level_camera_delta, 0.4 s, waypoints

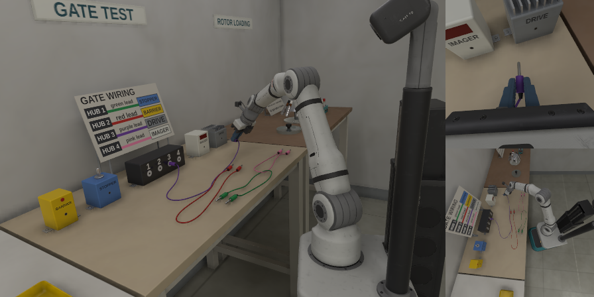R 29 392 1449, -46 77 44, 71 2 71, 14. Base. Camera 463, -2 29 96, 100 8 0

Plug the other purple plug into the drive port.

R506512579505475502487 B500500500
